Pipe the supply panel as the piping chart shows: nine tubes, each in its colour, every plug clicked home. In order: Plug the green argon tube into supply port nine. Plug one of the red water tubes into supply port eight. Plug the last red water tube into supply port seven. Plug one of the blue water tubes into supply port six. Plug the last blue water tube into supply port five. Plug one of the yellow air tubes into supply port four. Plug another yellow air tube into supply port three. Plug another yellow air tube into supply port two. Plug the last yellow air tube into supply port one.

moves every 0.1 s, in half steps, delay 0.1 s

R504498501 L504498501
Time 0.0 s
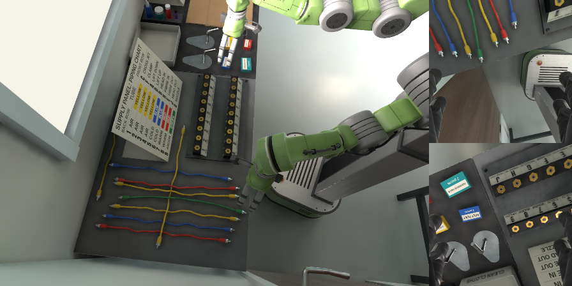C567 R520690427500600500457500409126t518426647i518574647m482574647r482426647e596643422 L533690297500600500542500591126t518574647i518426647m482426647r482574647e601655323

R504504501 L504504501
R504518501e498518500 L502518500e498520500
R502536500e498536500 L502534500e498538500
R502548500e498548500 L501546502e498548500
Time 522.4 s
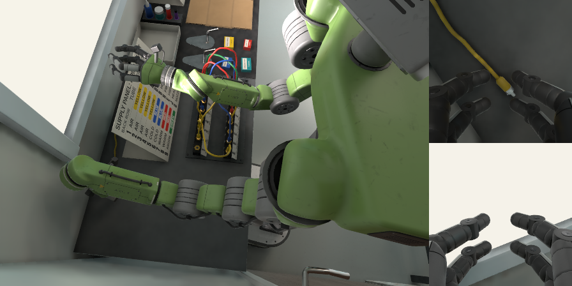C567 R430655382405491531527529592022t518481647i518519646m482519646r482481647e561687371 L412731302498600506586505449023t518519647i518481646m482481647r482519646e487686284

L503494503501462498500
L504494502501462498500
L501492503501462498500
L500490504499464497500
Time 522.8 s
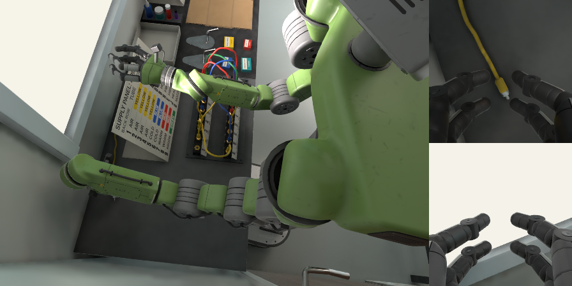C567 R430655382405491531527529592022t518481647i518519646m482519646r482481647e561687371 L412730303498600506597504474023t518519647i518481646m482481647r482519646e488685285

L498488504499462497500
L497490503501462498500
L497490503501464498500
L497492503499468497500
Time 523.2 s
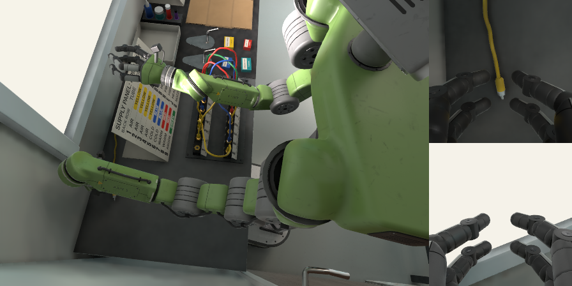C567 R430655382405491531527529592022t518481647i518519646m482519646r482481647e561687371 L412729304498600506600502502023t518519647i518481646m482481647r482519646e487683285

L498492504499476497500
L498494504500486500500
hold
hold
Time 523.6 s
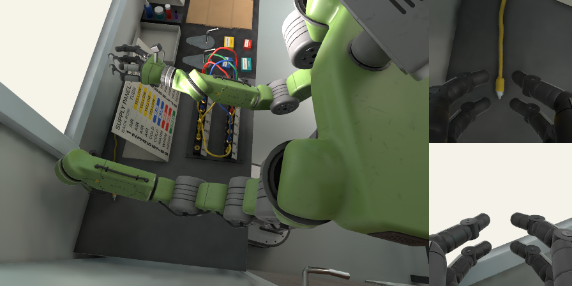C567 R430655382405491531527529592022t518481647i518519646m482519646r482481647e561687371 L411727304499600505598500520023t518519647i518481646m482481647r482519646e485682286

hold
Re502488501 L503528499500502500500e504498500
L504554500500504500500e509506500
Re500494500 L504558500e505514498
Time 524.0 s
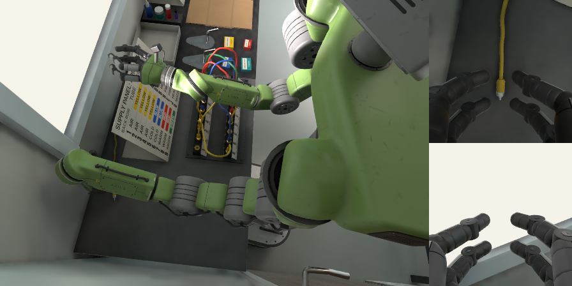C567 R430655382405491531527529592022t518481647i518519646m482519646r482481647e562687371 L411729304499600505598500520023t518519647i518481646m482481647r482519646e486682286

L502546501500502500500
L500530500
L503522499
hold
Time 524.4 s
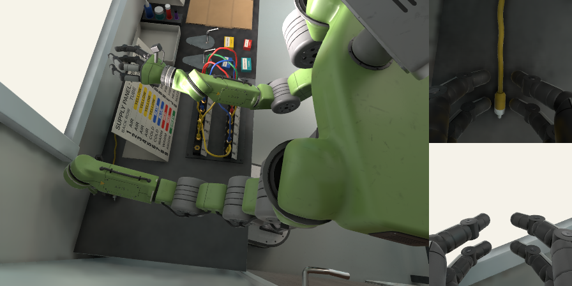C567 R430655382405491531527529592022t518481647i518519646m482519646r482481647e562686371 L411740305499600505598500518023t518519647i518481646m482481647r482519646e487684285

L504506500
R502498501 Lt500494499i500504500m500504500r500496500
hold
Lt500494500
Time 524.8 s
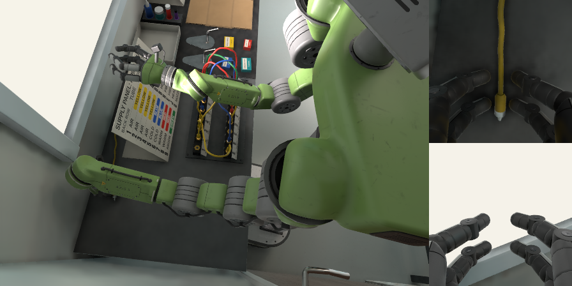C567 R430655383405491531527529592022t518481647i518519646m482519646r482481647e562686371 L411740304499600505598500518021t518518647i518481646m482482646r482519646e487684285

Lt500496500i500504500m500504500r500496500
Lt500496501i500504501m500504501r500497501
Lt500495500i500504500r500497501
Lt500495500i500505500m500504501r500496501
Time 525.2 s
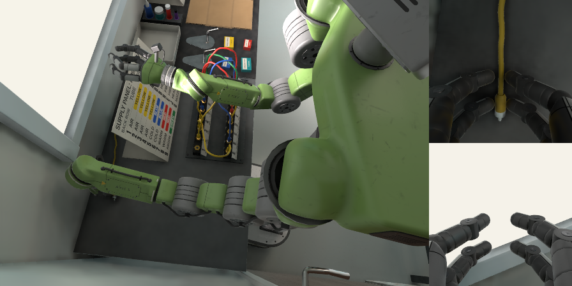C567 R430655383405491531527529592022t518481647i518519646m482519646r482481647e562686371 L411740305499600505598500518009t518511647i518486647m482486646r482515646e487684286

Lt500494500i500506500m500505500r500495500
Lt500495500m500501500r500499500
L504508500t500494500i500506500
Lt500493499i500507499
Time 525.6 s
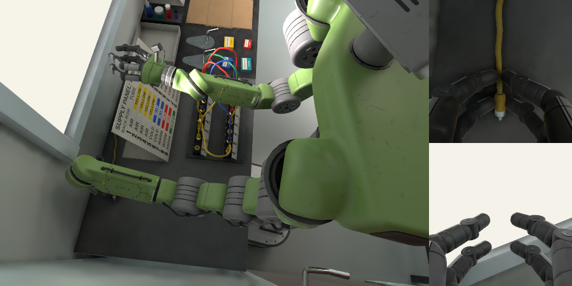C567 R430655383405491531527529592022t518481647i518519646m482519646r482481647e562686371 L411740305498600505598501518001t518507648i518490647m482487647r482513647e487684286

Li500508499
Lt500490495i500513494m500510496r500490496
Lt500476486i500532481m500530485r500471485
Lt500465475i500546464m500544469r500457470
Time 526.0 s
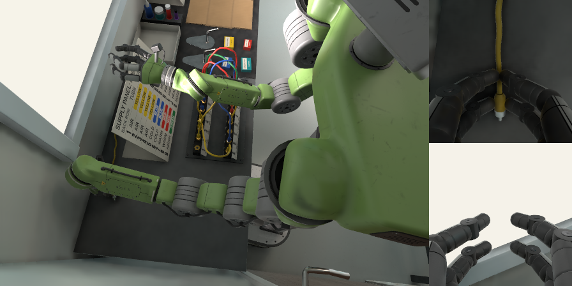C567 R430655383405491531527529592022t518481647i518519646m482519646r482481647e562686371 L411740305499600505598501518000t518505648i518491648m482487647r482512646e487684285

Lt500462471i500549457m500547463r500454464
Li500549458m500546464r500455465
Li500547459
Lt500465473
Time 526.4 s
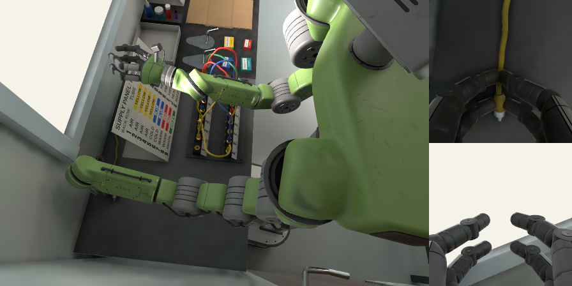C567 R430655383405491531527529592022t518481647i518519646m482519646r482481647e562686371 L411740305499600505598500518000t518503647i518493647m482488646r482510645e487684285

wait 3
L504500500
L504492500
L503478499
L503466499
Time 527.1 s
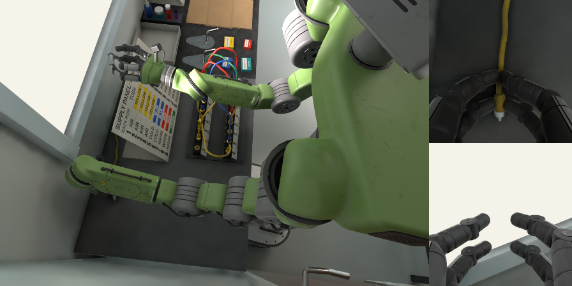C567 R430655383405491531527529592022t518481647i518519646m482519646r482481647e562686371 L411740305499600505598500518000t518503647i518493647m482488646r482510646e487684285

L503460499
L502462501
L500474500
hold
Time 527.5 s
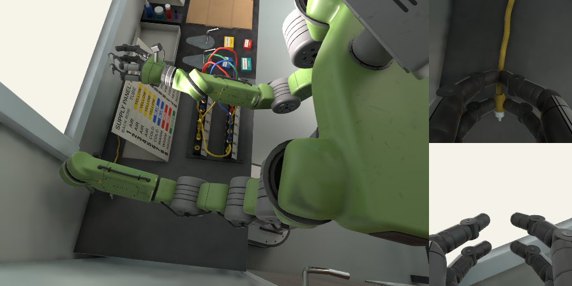C567 R430655383405491531527529592022t518481647i518519646m482519646r482481647e562686371 L411732305499600505598500518000t518503647i518493647m482488646r482510646e486682285

hold
hold
hold
R501500498 L501492483491504505500
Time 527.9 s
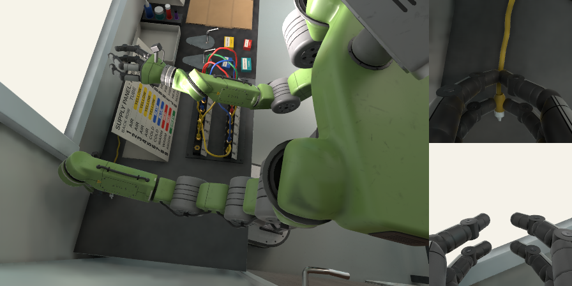C567 R430655383405491531527529592022t518481647i518519646m482519646r482481647e562686371 L411732304499600505598500518000t518503647i518493647m482488646r482510646e486682286

R498502499 L498484466481508509500
R498504499 L494478454473510512500
L493474447469512515500
R500502500 L492466439469512517500
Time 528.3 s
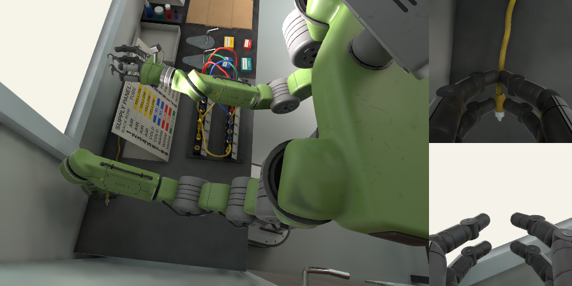C567 R429656382405491531527529592022t518481647i518519646m482519646r482481647e561686371 L410729297492599491599509512000t518503647i518493647m482488646r482510646e488683286

R501500498501498498500 L493460438469512517500
R503500499 L494452438470510517500
L496446439470510517500
L496440439472510518500
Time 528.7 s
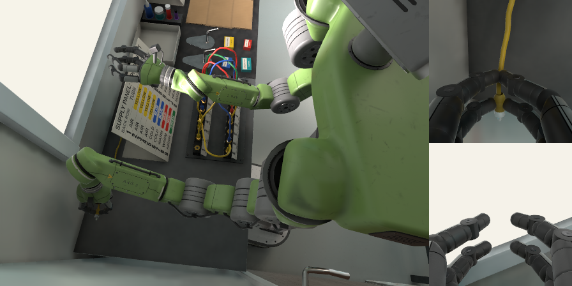C567 R429656382405492530526529592022t518481647i518519646m482519646r482481647e561686371 L408720283479593471598522500000t518503647i518493647m482488646r482510646e492685285

R503500499 L497438442474510519500
L498436445474508519500
R505500498 L502436446474506519500
L515436452473504516500
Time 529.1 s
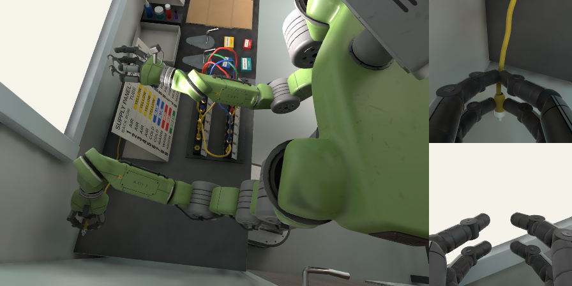C567 R429656382405492530526529592022t518481647i518519646m482519646r482481647e562686371 L406706271465583456593534488000t518503647i518493647m482488646r482510646e496688284

L529438458471500516500
L547442468470492513500
L560450478474486510500
R504500500 L558460488479486508500
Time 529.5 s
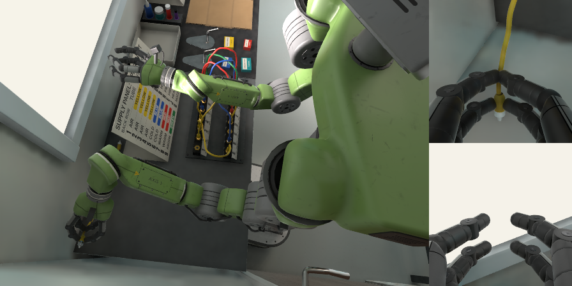C567 R429657382405492530526529592022t518481647i518519646m482519646r482481647e562686371 L413694262458569441590540483000t518503647i518493647m482488646r482510646e502691283

L548472495484488506500
L528484497490492502500
L512494499
hold
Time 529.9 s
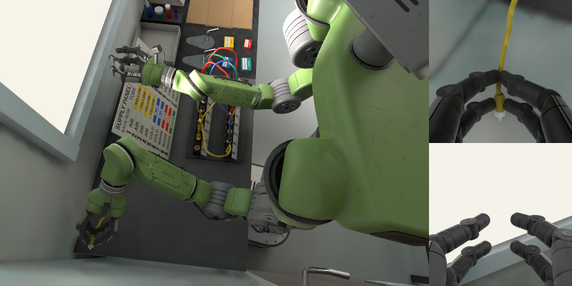C567 R430657382405492530526529592022t518481647i518519646m482519646r482481647e562686371 L421688261460561432590542485000t518503647i518493647m482488646r482510646e508692284

L500500500500498500500
hold
hold
hold
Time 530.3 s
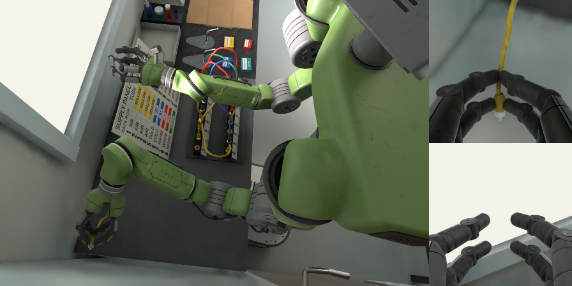C567 R430657382405492530526529592022t518481647i518519646m482519646r482481647e562686371 L421688261461561431590542485000t518503647i518493647m482488646r482510646e507692284

hold
B494499500
B482497500
R506496501500500500500 B469496500
B458494501
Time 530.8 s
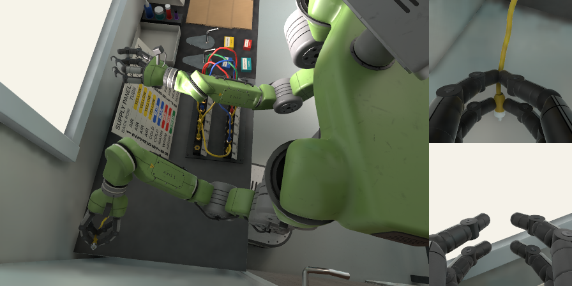C567 R432658382405492530527529592022t518481647i518519646m482519646r482481647e565686371 L424689260461561431590541486000t518503647i518493647m482488646r482510646e510692284

R516492498 B448492501
B440491501
B436491500
B435491501
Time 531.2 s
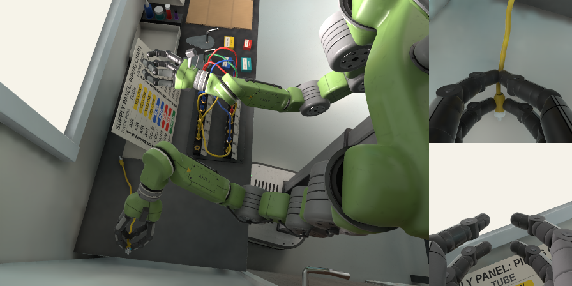C567 R457657379405492530526529592022t518481647i518519646m482519646r482481647e586686369 L449688257461561431590542486000t518503647i518493647m482488646r482510646e532692281

B436490501
R498500499 B440491501
B446492500
B454493500
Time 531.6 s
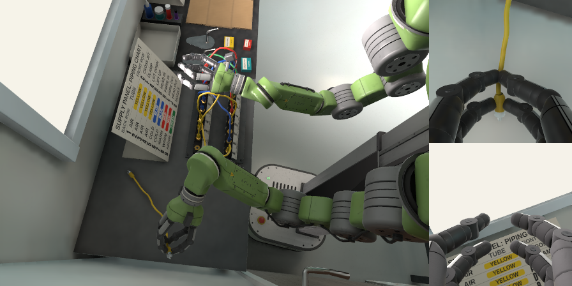C567 R483657376405492529526529592022t518481647i518519646m482519646r482481647e612686366 L475688254461561431590542486000t518503647i518493647m482488646r482510646e558692279

B465495500
B478497501
hold
hold
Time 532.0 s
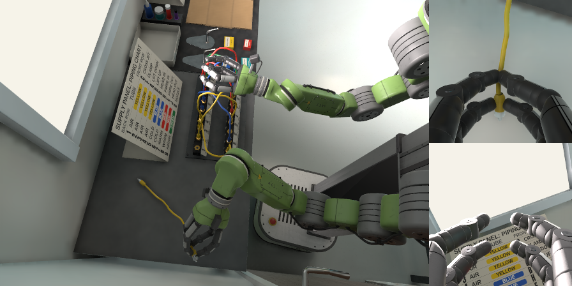C567 R497656374405491529526529592022t518481647i518519646m482519646r482481647e628686364 L489688253461561431590542486000t518503647i518493647m482488646r482510646e574692277

hold
hold
hold
hold
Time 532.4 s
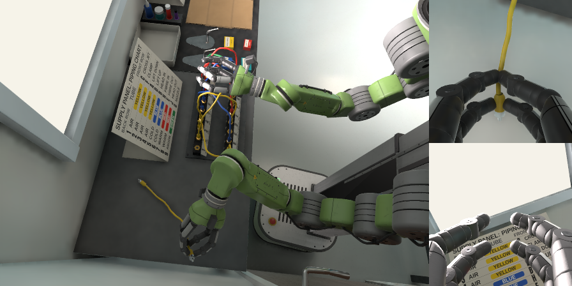C567 R494657375405492529526529592022t518481647i518519646m482519646r482481647e628686364 L487689253461561431590541486000t518503647i518493647m482488646r482510646e574692277

hold
hold
hold
hold
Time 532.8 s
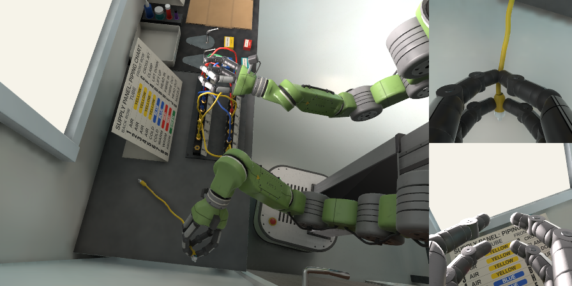C567 R496657374405492529526529592022t518481647i518519646m482519646r482481647e628686364 L488688253461561431590542486000t518503647i518493647m482488646r482510646e574692277

hold
L510502502507492503500
L516508503515484507500
R504498500 L518514504518476508500
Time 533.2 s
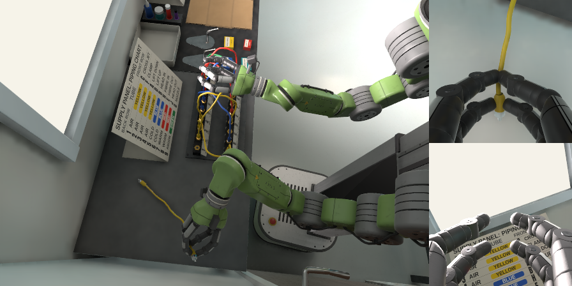C567 R495657374405492529526529592022t518481647i518519646m482519646r482481647e628686364 L489689253463563432590543491000t518503647i518493647m482488646r482510646e574692277

L517516506520472509500
R502500501 L517516506522472510500
L520516505521472512500
L523518504521470512500
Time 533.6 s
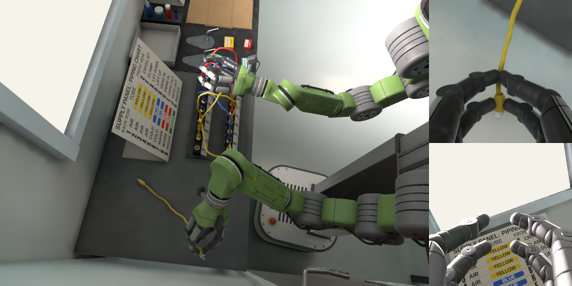C567 R495657375405492529526529592022t518481647i518519646m482519646r482481647e628686364 L492693255471570435586549514000t518503647i518493647m482488646r482510646e573691277

R504500500 L524520504521470512500
L524526504521472512500
L526532505522472510500
L529542504525472507500
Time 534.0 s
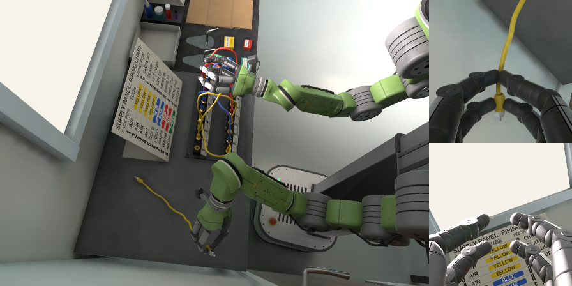C567 R496657375405492529526529592022t518481647i518519646m482519646r482481647e628686364 L497698256477577441576552539000t518503647i518493647m482488646r482510646e575689276

R502500501 L530552502526472505500
L532558501525472503500
L535562505525474498500
L536564508526474496500
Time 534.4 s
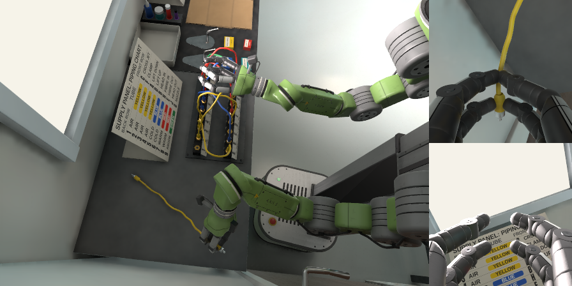C567 R496657375405492529526529592022t518481647i518519646m482519646r482481647e628686364 L504710257486586452564545562000t518503647i518493647m482488646r482510646e580689273

R504500502 L535564509526474496500
L534562511528474497500
L531558514528474497500
L519552517527476499500
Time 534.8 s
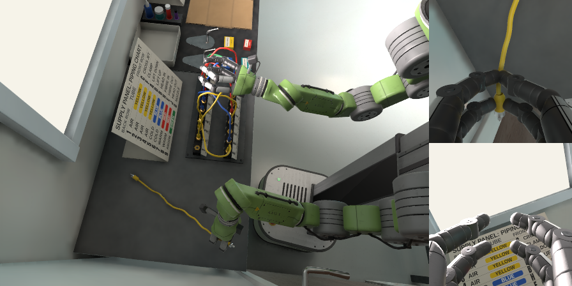C567 R496658375405492529526529592022t518481647i518519646m482519646r482481647e629686364 L511724260496594468551530581000t518503647i518493647m482488646r482510645e585689271

R502500501 L508548517528478502500
R502500501500502500500 L507548508531482505500
R504500502 L513548495532484506500
L518540489529490504500
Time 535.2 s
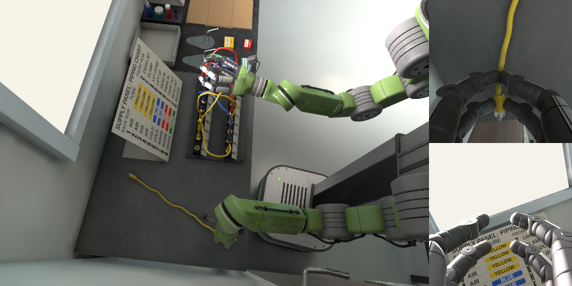C567 R496658375405492530527529592022t518481647i518519646m482519646r482481647e629686364 L513735263498599488538512592000t518503647i518493647m482488646r482510645e588690269

L521530488523492504500
L517516492514496504500
hold
L502500501
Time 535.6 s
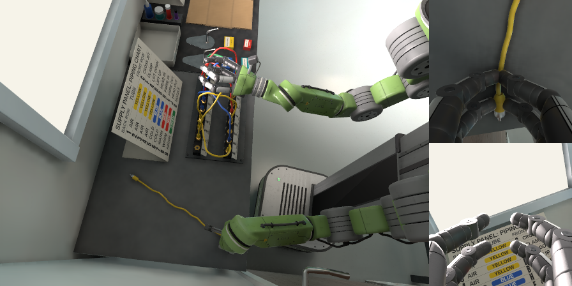C567 R496658375405492530527529592022t518481647i518519646m482519646r482481647e629686364 L516740261495600502533500594000t518503647i518493647m482488646r482510645e594692267

hold
hold
hold
R499508469507492503500 L503496499
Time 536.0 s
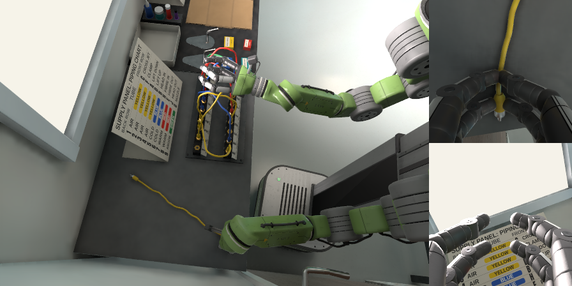C567 R496658375405492530527529592022t518481647i518519646m482519646r482481647e629686364 L516740261496600502533500594000t518503647i518493647m482488646r482510645e594692267

R496518437515484507500 L503490499
R495528414520480509500 L504480500
R494530407524476511500 L504470500
R495534410524472511500 L503468499
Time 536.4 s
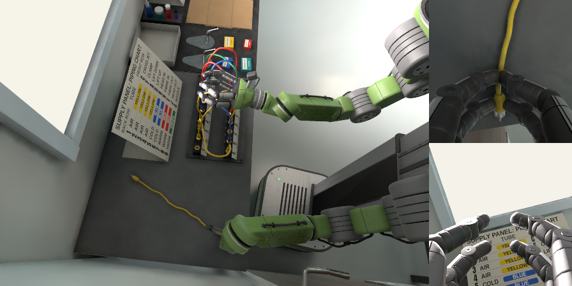C567 R495662361403485518515519597022t518481647i518519646m482519646r482481647e629689365 L516737261495600502533500594000t518503647i518493647m482488646r482510645e594692267

R496534417523470508500 L503472499
R497530429523470508500 L503480499e500476500
R497524439524468506500 L503488499
R495514452524468504500
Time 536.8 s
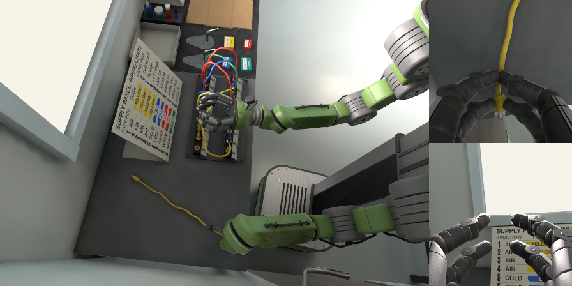C567 R493668344403477495495503600022t518481647i518519646m482519646r482481647e629694365 L516732261496600502533500594000t518503647i518493647m482488646r482510645e594689267

R498508462523468502500
R499498473522468499500
R498492484521468496500 L502498501
R496488494523468493500
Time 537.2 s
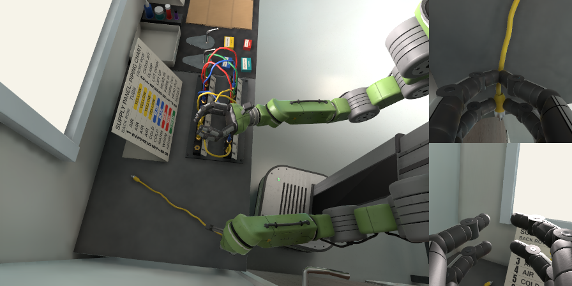C567 R492669336407480470472486595022t518481647i518519646m482519646r482481647e627688364 L516732261496600502533500594000t518503647i518493647m482488646r482510645e594687267

R497486503522470490500
R494486513522472486500
R493488516523472484500
R492488518523472484500e452478509
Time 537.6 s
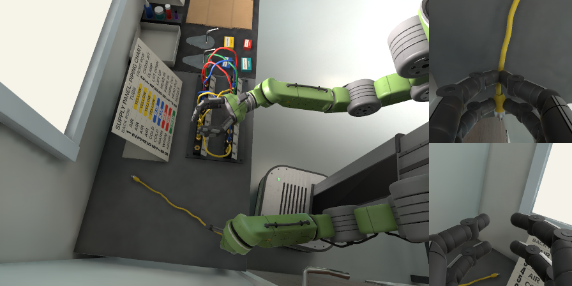C567 R491667336414493449452475584022t518481647i518519646m482519646r482481647e623677364 L516732261496600502533500594000t518503647i518493647m482488646r482510645e594687267

R494486519522474481500e446486513
R494484519522474479500e442484516
R495482520522476481500e439480519
R500484520521480483500e446484517
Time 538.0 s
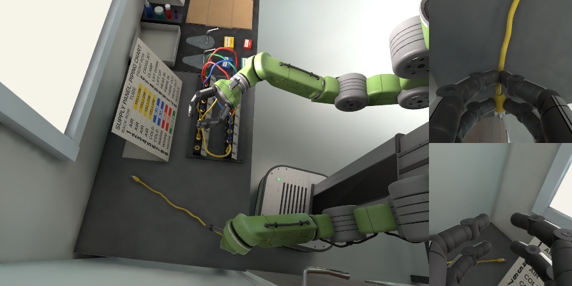C567 R489665339426513434434470569022t518481647i518519646m482519646r482481647e612673366 L516732261496600502533500594000t518503647i518493647m482488646r482510645e594688267

R503486519517486486500e456490515 Le498500499
R503490512510492492500e474494510
Re489496504
hold
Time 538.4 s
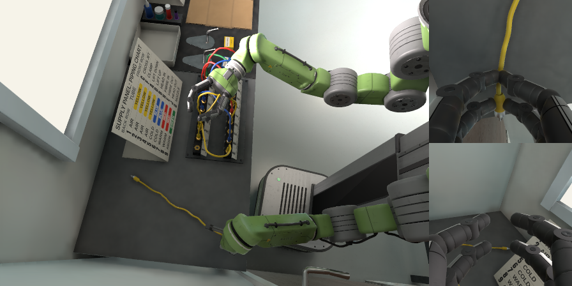C567 R489664343433525430426470560022t518481647i518519646m482519646r482481647e603670369 L516732261496600502533500594000t518503647i518493647m482488646r482510645e594688267

hold
hold
hold
hold
B500500501
